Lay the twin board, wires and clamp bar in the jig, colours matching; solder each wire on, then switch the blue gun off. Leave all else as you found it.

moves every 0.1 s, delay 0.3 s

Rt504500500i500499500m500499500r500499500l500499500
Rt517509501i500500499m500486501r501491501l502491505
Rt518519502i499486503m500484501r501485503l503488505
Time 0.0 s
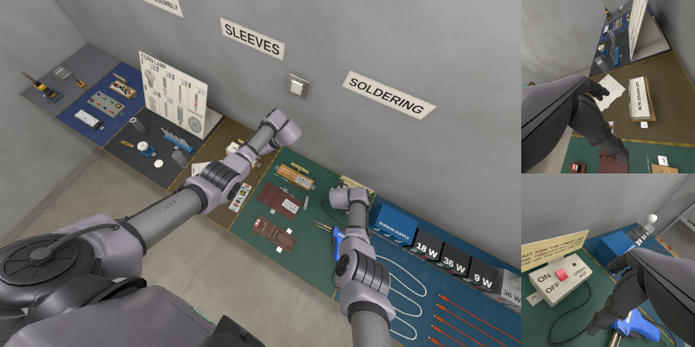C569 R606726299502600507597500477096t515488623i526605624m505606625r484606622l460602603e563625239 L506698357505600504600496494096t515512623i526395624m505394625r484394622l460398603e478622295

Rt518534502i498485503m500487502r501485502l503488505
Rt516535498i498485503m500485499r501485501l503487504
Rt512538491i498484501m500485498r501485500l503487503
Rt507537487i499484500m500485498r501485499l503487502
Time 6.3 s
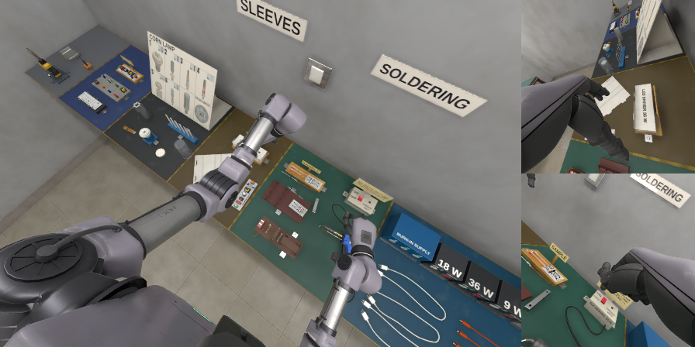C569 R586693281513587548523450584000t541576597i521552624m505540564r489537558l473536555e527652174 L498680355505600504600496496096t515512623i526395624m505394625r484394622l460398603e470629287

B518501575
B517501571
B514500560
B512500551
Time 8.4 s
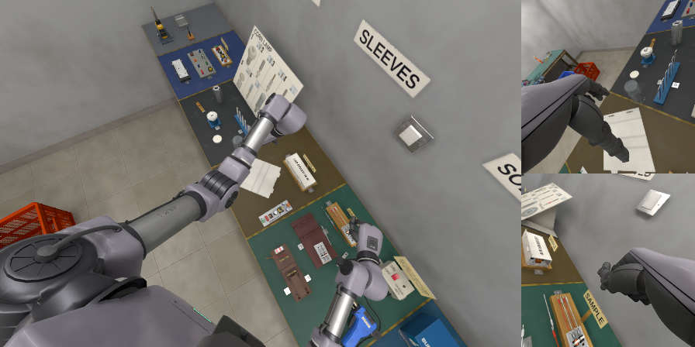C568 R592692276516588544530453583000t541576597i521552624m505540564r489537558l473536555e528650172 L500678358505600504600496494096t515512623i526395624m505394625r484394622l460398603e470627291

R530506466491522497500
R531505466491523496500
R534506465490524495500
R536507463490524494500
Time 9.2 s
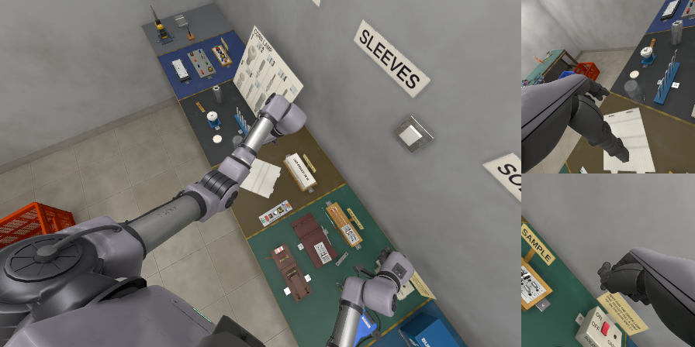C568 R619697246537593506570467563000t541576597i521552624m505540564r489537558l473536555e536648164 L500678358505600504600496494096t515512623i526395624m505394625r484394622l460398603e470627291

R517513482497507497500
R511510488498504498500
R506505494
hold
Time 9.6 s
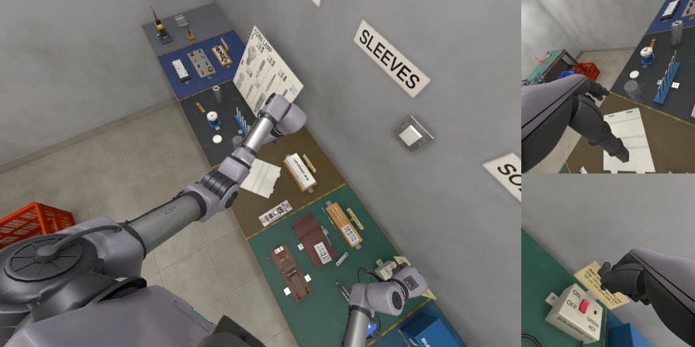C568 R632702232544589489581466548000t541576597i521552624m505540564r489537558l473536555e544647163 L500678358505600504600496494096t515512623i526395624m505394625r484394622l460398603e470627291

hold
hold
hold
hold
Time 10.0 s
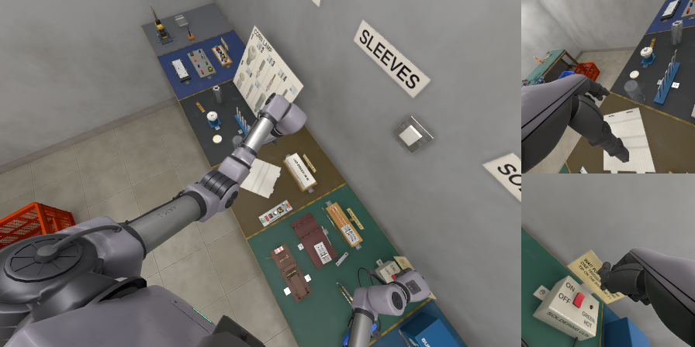C568 R635705229545588486582466546000t541576597i521552624m505540564r489537558l473536555e546647163 L500678358505600504600496494096t515512623i526395624m505394625r484394622l460398603e470627291

R500506500
R501513500
R503521501
R505524501
R504523500
R502519500
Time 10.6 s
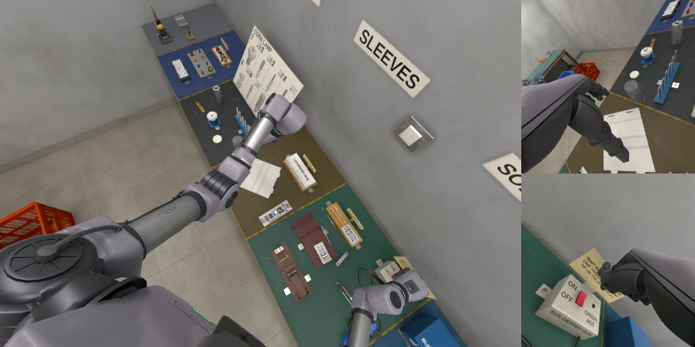C568 R635708229545588486582466546000t541576597i521552624m505540564r489537558l473536555e546647164 L500678358505600504600496494096t515512623i526395624m505394625r484394622l460398603e470627291

R501516500
R500513500
R499514499
R497515498i500502501
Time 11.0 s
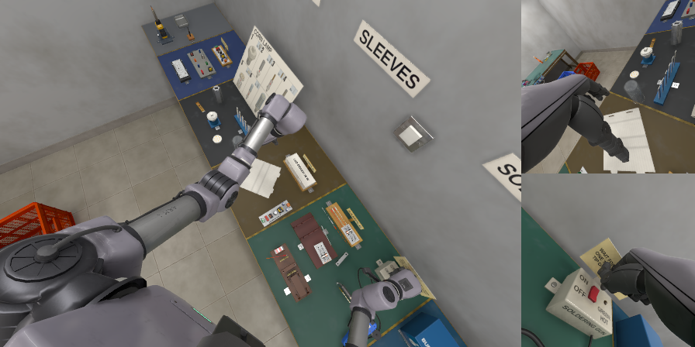C568 R637717229545588486582466546000t541576597i521552624m505540564r489537558l473536555e548648169 L500678358505600504600496494096t515512623i526395624m505394625r484394622l460398603e470627291

R496514498
R495513498i500505502
R498508499i501507503
R500501500i501509503
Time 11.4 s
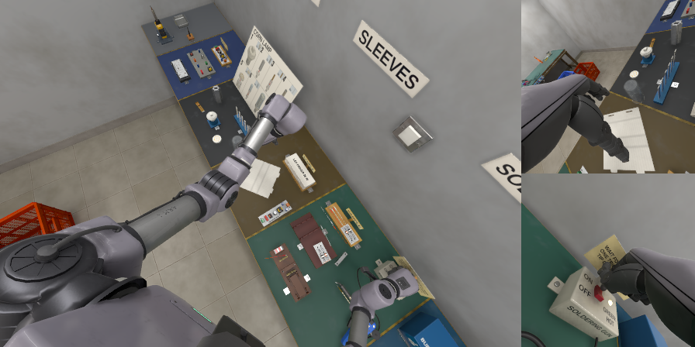C568 R638719230546588487581464546000t541576597i521550623m505540564r489537558l473536555e549648170 L500678358505600504600495494096t515512623i526395624m505394625r484394622l460398603e470627291

R500490499
R496478497i500503501
R484472491i500497499
R473472485i500495499
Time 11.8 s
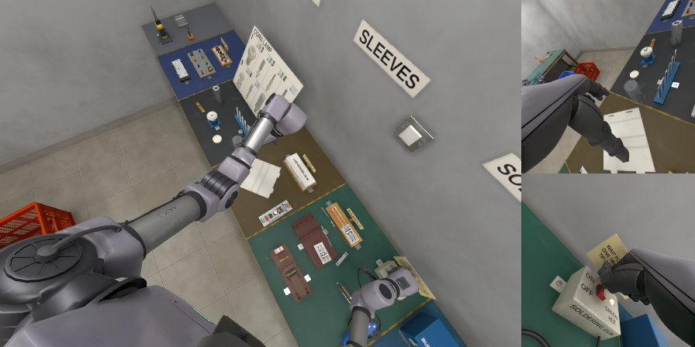C568 R638720230545588486582465546000t541576597i521554625m505540564r489537558l473536555e550648171 L500678358505600504600496494096t515512623i526395624m505394625r484394622l460398603e470627291

R464477480i500495499
R461481479i500497499
R461486479
R465489481
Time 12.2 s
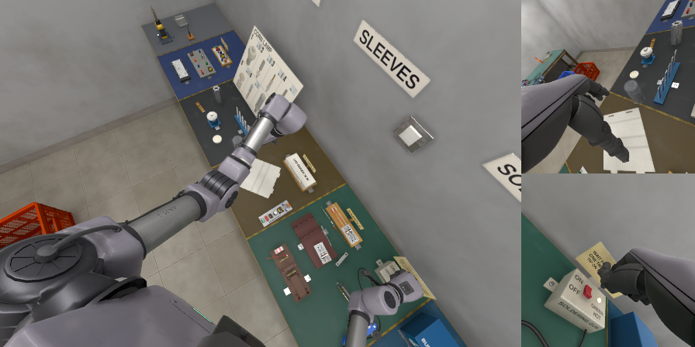C568 R632710227545588486582466546000t541576597i521555625m505540564r489537558l473536555e544647162 L500678358505600504600496494096t515512623i526395624m505394625r484394622l460398603e470627291

R473492485
R481494490
R491497495
hold
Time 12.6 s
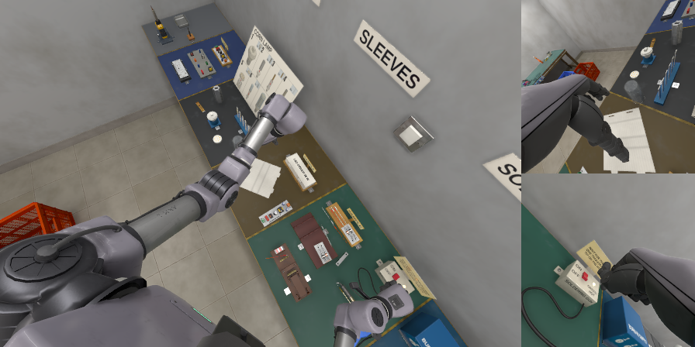C568 R617703218545588486582466546000t541576597i521552624m505540564r489537558l473536555e532643149 L500678358505600504600496494096t515512623i526395624m505394625r484394622l460398603e470627291

hold
hold
L494498504
L487496508
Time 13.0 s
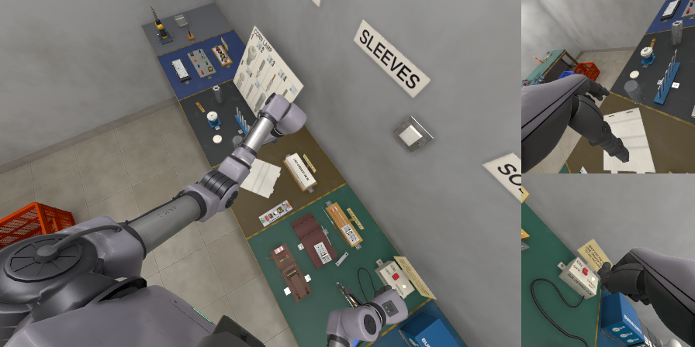C568 R612701215545588486582466546000t541576597i521552624m505540564r489537558l473536555e528641146 L500678358505600504600496494096t515512623i526395624m505394625r484394622l460398603e470627291

L476492514
L469489519
L461487524
L458486526
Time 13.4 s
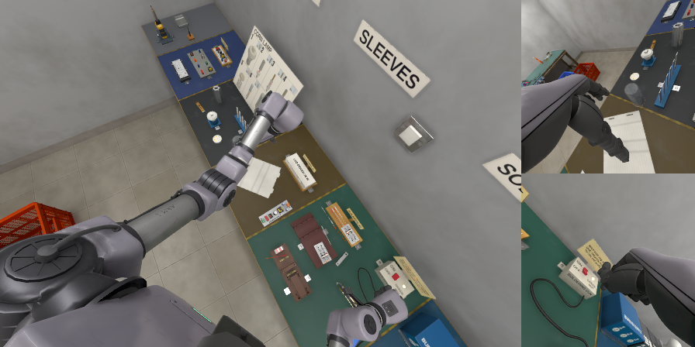C568 R612701215545588486582466546000t541576597i521552624m505540564r489537558l473536555e528641146 L496677360505600504600496494096t515512623i526395624m505394625r484394622l460398603e468628292

L459487525
L464488522
L473491516
L482494511
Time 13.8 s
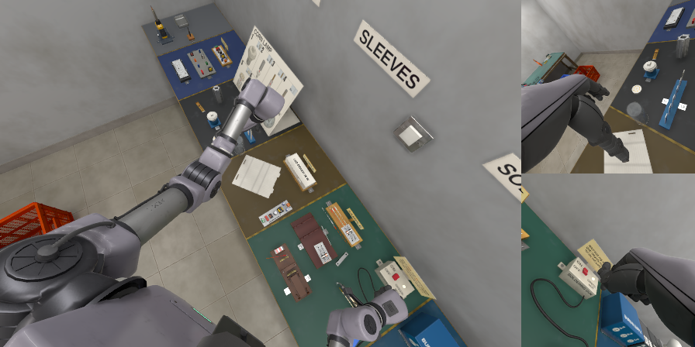C568 R612701215545588486582466546000t541576597i521552624m505540564r489537558l473536555e528641146 L480672370505600504600495494096t515512623i526395624m505394625r484394622l460398603e458628298

L491497506
hold
hold
hold
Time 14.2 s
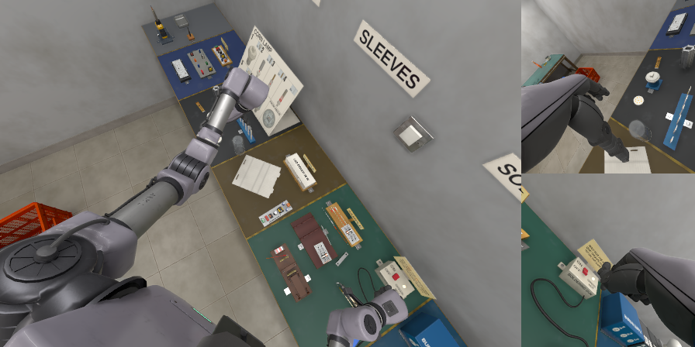C568 R612702215545588486582466546000t541576597i521552624m505540564r489537558l473536555e528641146 L470668376505600504600495494096t515512623i526395624m505394625r484394622l460398603e450625303

hold
L499500501501500501500
L497501503504499502500
L494503506509499503500
L491504509515498504500
L488503512520498506500
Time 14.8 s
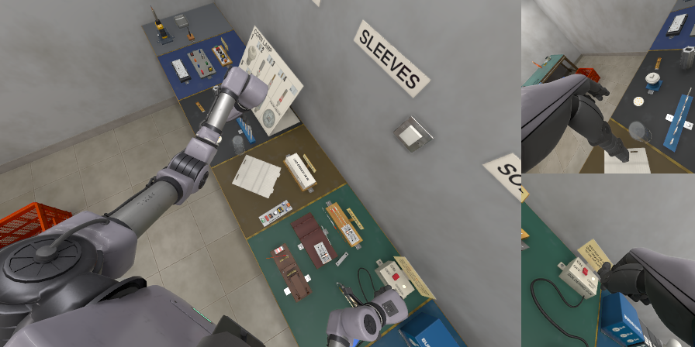C568 R612702215545588486582466546000t541576597i521552624m505540564r489537558l473536555e528641146 L469668376504600504600496494096t515512623i526395624m505394625r484394622l460398603e449625303

L487500515524498507500
L486496516528499508500
L484490515533500508500
L485483513536502508500
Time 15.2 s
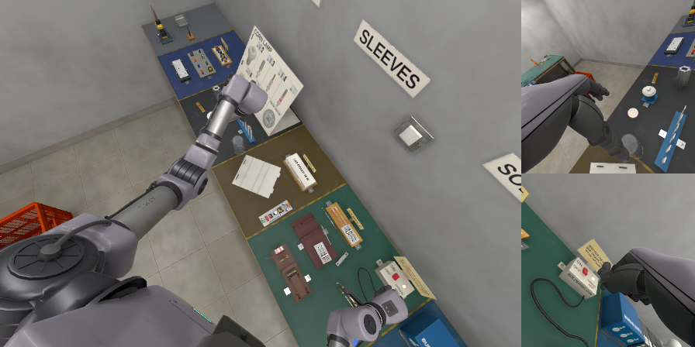C568 R612702215545588486582466546000t541576597i521552624m505540564r489537558l473536555e528641146 L466669381498597524600503497096t515512623i526395624m505394625r484394622l460398603e448629299

L488475509539504508500
L491468505540508509500
L495461502540514512500
L501457497537519515500
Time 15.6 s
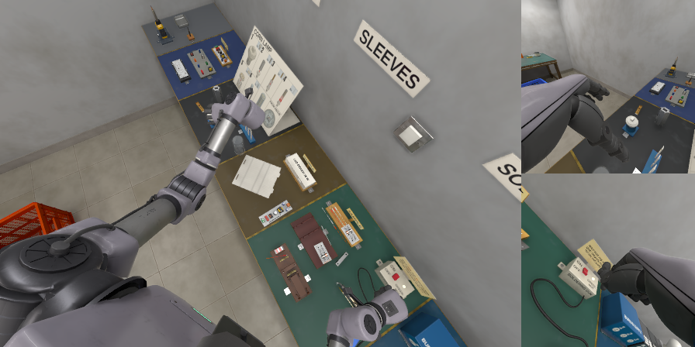C568 R612702215545588486582466546000t541576597i521552624m505540564r489537558l473536555e528641146 L459664389488577563599515501096t515512623i526395624m505394625r484394622l460398603e445637289

L510457490533523518500
L519459481530527520500
L528465472526530522500
L534475465520531524500
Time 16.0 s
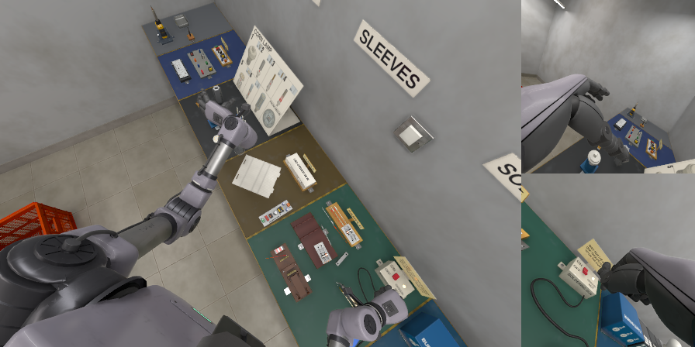C568 R612702215545588486582466546000t541576597i521552624m505540564r489537558l473536555e528641146 L457648391494531595595532495096t515512623i526395624m505394625r484394622l460398603e441645275

L539488460513532527500
L539504457507532529500
L536519457501529530500
L530531455495527532500
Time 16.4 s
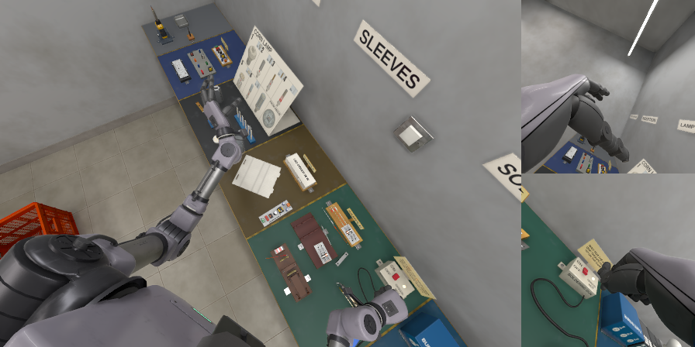C568 R612702215545588486582466546000t541576597i521552624m505540564r489537558l473536555e528641146 L469632381530500595574563477096t515512623i526395624m505394625r484394622l460398603e433649258

L520538456491523532500
L509543457488519532500
L499546458485515531500
L490547460484510530500
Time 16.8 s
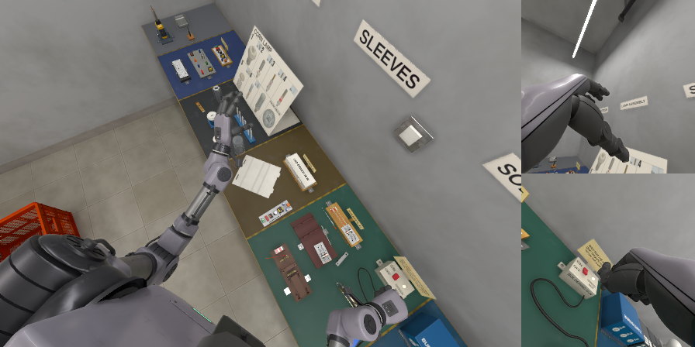C568 R612701215545588486582466546000t541576597i521552624m505540564r489537558l473536555e528641146 L486639362563519575526586456096t515512623i526395624m505394625r484394622l460398603e426650243

L481543464485506528500
L476539467485503526500
L473533471486500523500
L472526475488498520500
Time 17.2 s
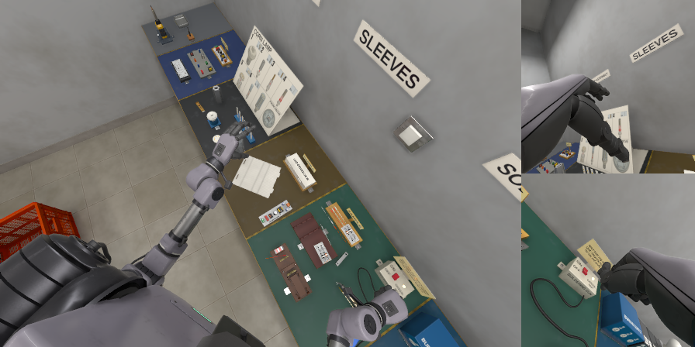C568 R612701215545588486582466546000t541576597i521552624m505540564r489537558l473536555e528641146 L487659344560560553479576438096t515512623i526395624m505394625r484394622l460398603e419648231

L473521479490497518500
L477515483492497514500
L481511487494497511500
L486506491496498507500
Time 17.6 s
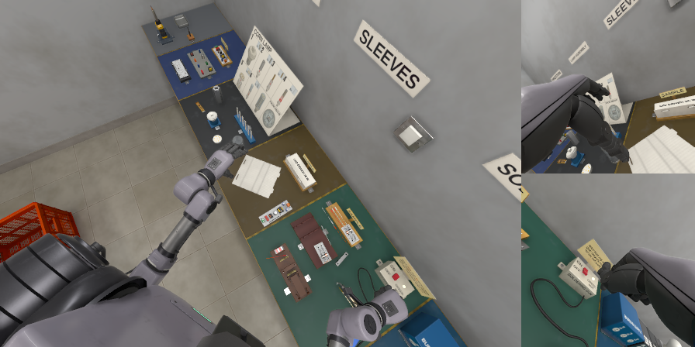C568 R612702215545588486582466546000t541576597i521552624m505540564r489537558l473536555e528641146 L475674331535586537456550426096t515512623i526395624m505394625r484394622l460398603e413645222

L493503496498499504500
L498501499
hold
hold
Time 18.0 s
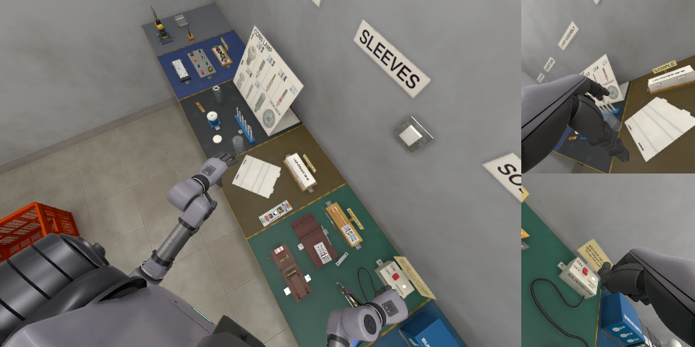C568 R612702215545588486582466546000t541576597i521552624m505540564r489537558l473536555e528641146 L466679324519594530452535420096t515512623i526395624m505394625r484394622l460398603e411643218

L500500500
B499505502
B497515506
B494528512
B491542518
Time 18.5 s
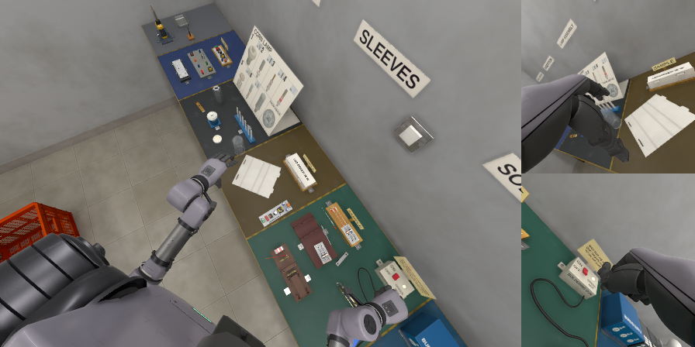C568 R612702215545588486582466546000t541576597i521552624m505540564r489537558l473536555e528641146 L465680324518594529452534419096t515512623i526395624m505394625r484394622l460398603e411643217

B489553522
B488560525
B487562526
B486564527
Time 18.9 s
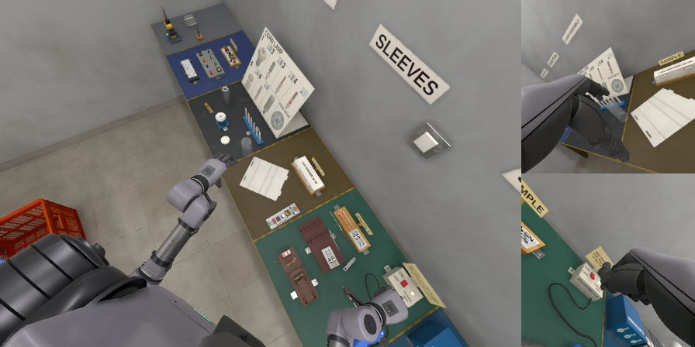C569 R611703212545588486582466545000t541576597i521552624m505540564r489537558l473536555e526643143 L465681322518594529452534420096t515512623i526395624m505394625r484394622l460398603e410645215

B487560526
B488555524
B490545519
B493533514
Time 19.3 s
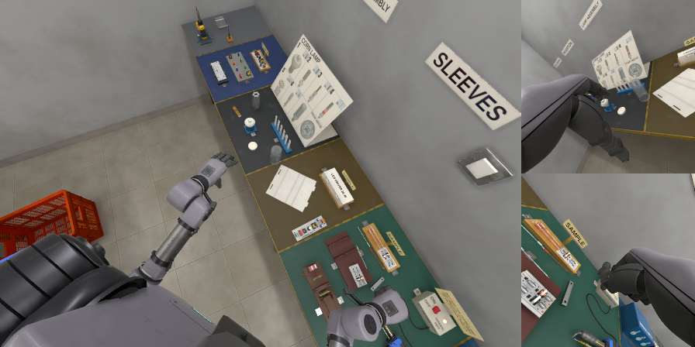C569 R608703212545588486582466546000t541576597i521552624m505540564r489537558l473536555e525642143 L462681321518594530452534419096t515512623i526395624m505394625r484394622l460398603e408644214

B496519508
hold
hold
hold
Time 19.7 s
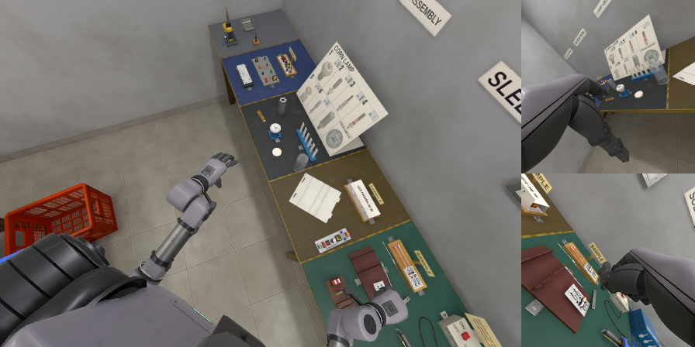C569 R607703213544588485583466545000t541576597i521552624m505540564r489537558l473536555e524642144 L462681323518594529451534420096t515512623i526395624m505394625r484394622l460398603e407644216

hold
hold
hold
hold
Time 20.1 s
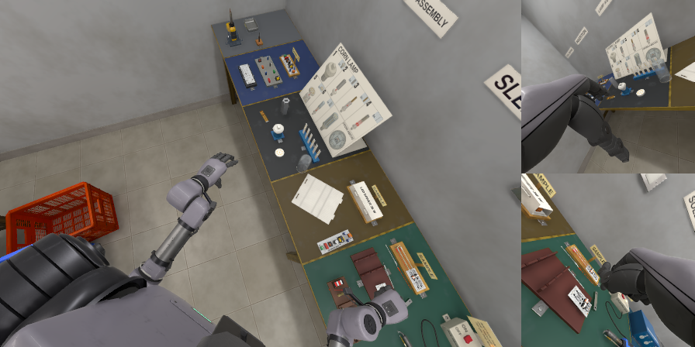C569 R612704209545588485583466545000t541576597i521552624m505540564r489537558l473536555e528644141 L467683320518594529451534420096t515512623i526395624m505394625r484394622l460398603e412646214

R500504500e500504500 L500504500e500504500
R500512500e500511500 L500511500e500511500
R500520500e500519501 L500520500e500518500
R500525500e500522501 L500526500e501522500
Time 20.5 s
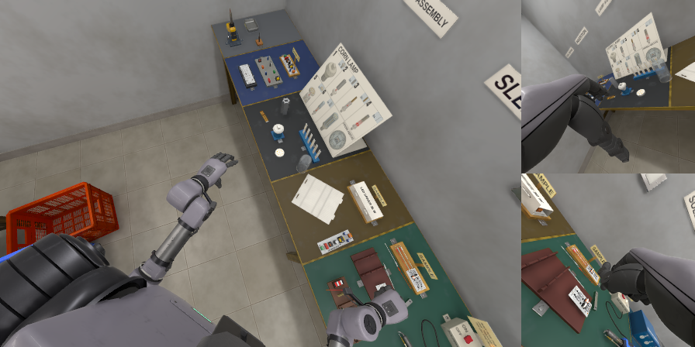C569 R612704209545588485583466545000t541576597i521552624m505540564r489537558l473536555e528644141 L467683320518594529451534420096t515512623i526395624m505394625r484394622l460398603e412646214

R500526500e500523501 L500527500e501522500
R500524500e500522501 L500524500e500522500
R500520500e500521499 L500519500e499521500
R500512500e499519498 L500512500e499520500
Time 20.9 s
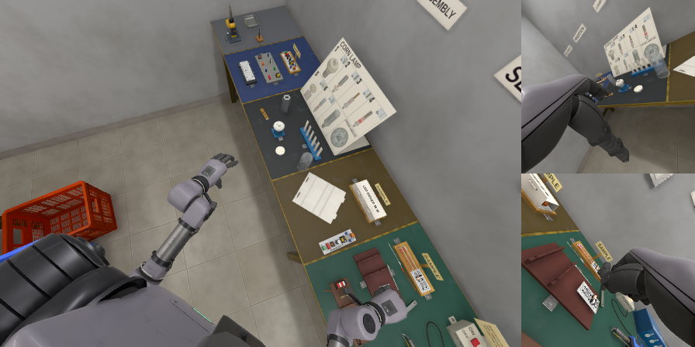C569 R610707210545588485583466545000t541576597i521552624m505540564r489537558l473536555e526644142 L465685321518594529451534420096t515512623i526395624m505394625r484394622l460398603e410646214

R500505500
hold
hold
hold
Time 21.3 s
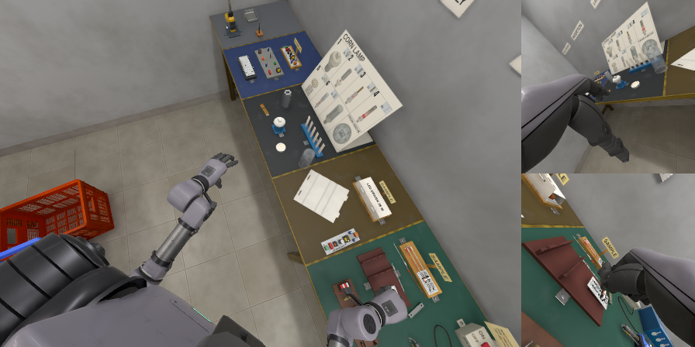C569 R613704209545588486582466545000t541576597i521552624m505540564r489537558l473536555e529643140 L467683319518594529451534420096t515512623i526395624m505394625r484394622l460398603e412645212

hold
Rt500499501i500502501
Rt500488512i501514504m500500501r500500501
Rt496460527i503532505m500501505r500501502
Rt485435527i504544500m500501506r500501504l500500502
Rt480432515i504538496m500502507r500502506l500501504
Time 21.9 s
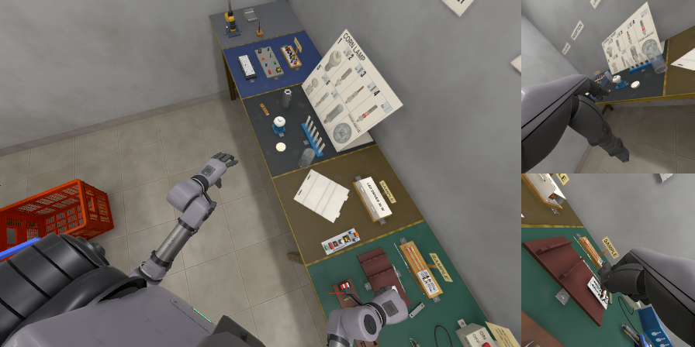C568 R614703212545588486582466545000t541576597i521553624m505540564r489537558l473536555e530642143 L469681322518594529451534420096t515512623i526395624m505394625r484394622l460398603e414644215

Rt483449502m500502505r500502506
Rt486471496m500502504l500501503
hold
Rm500501501
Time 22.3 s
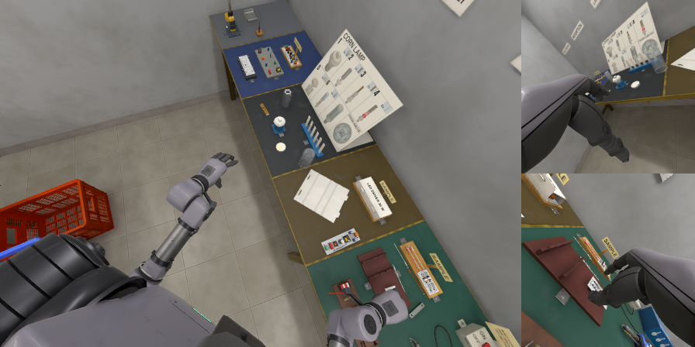C568 R614703212545588486582466545037t529516627i525596627m505541570r489538562l473537557e530642143 L469681322518594529451534420096t515512623i526395624m505394625r484394622l460398603e414644215

R503499499501500501500t499506501i500497501
R508498496502501502500t499511501i499494501
R516496491505503504500t500513501i499491501
R524496487510506508500t500511498i499490500
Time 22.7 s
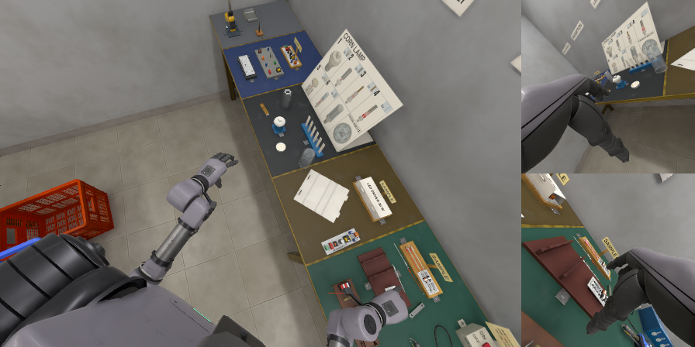C568 R614703212545588486582466545071t516488623i526605625m505543574r489540566l473538559e530642143 L469681322518594529451534420096t515512623i526395624m505394625r484394622l460398603e414644215

R529499484513507512500t500511492i499490498
R530503484513508513500t500511488i499490494
R526506486511507512500t500506492i499490490
R518509490508505508500t500504493i500495493
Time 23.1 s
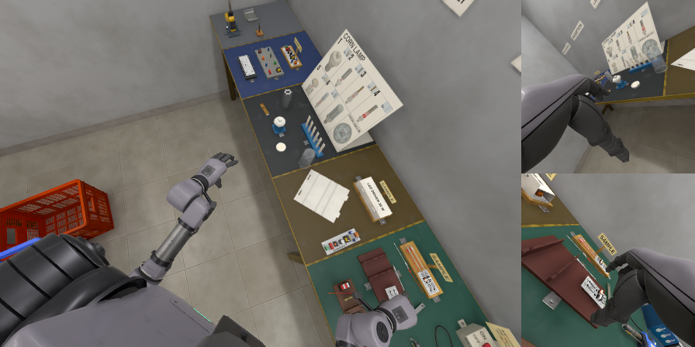C568 R620702209538592491586468539052t515502624i525595626m505543574r489540566l473538559e538640139 L469681322518594529451534420096t515512623i526395624m505394625r484394622l460398603e414644215

R510509494504503504500t500502496i500496493
Rt500501500i500499500
R501501500500500500500t500507499i499492498m500500498r500500498l500500499
Rt500500499i500498497m500500501r500500499l500500501
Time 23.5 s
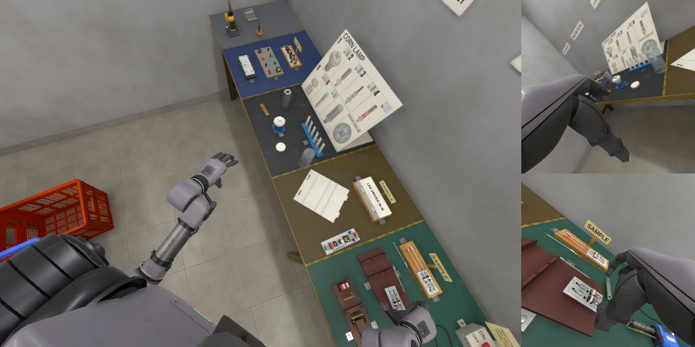C568 R630704204522597504594478526035t516513613i524582617m505543574r489540566l473538559e552634133 L469681322518594529451534420096t515512623i526395624m505394625r484394622l460398603e414644215

R500500500t500503499i500497499m500500499l500500499
Rt500507498i499494498m500500497r500501498l500500498
Rt500498500i500502500m500500501r500500501l500499500
Rt500501499i500499498m500500501r500500499l500500499
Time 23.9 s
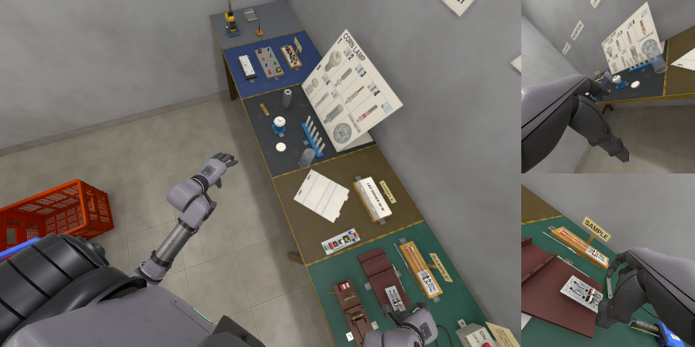C568 R631705203521598505594479525027t516517611i523576614m505543573r489540565l473538559e553634133 L469681322518594529451534420096t515512623i526395624m505394625r484394622l460398603e414644215

Rt500495499i501505497m500500502r500500502l500500501
R500502501500500501500t500497500i500503499m500500501r500500501
R500505504499500503500i500503500
R500508507499500506500l500500501
